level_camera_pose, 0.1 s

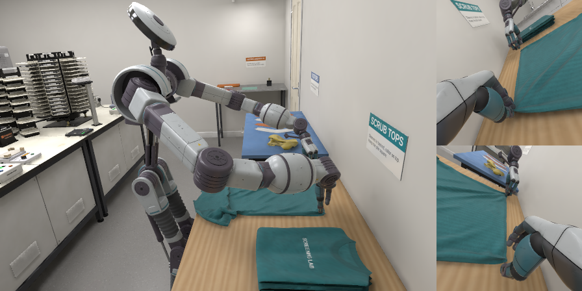R 408 707 1090, 1 100 2, 48 -2 88, 47, tips 21 24 154, 30 92 154, 5 91 155. L 489 728 1517, 9 99 -14, -25 16 95, 0, tips 20 -50 154, 30 -63 155, 7 -61 154. Base. Camera 763, -2 35 94, 100 7 0
R602677523501600502548498588047t500500500i500500500m500500500 L622682629509599486475516595000t500500500i500500500m500500500 B500500500

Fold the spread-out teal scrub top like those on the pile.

R602678523m500500499 Lt507462481i498526487m499512493
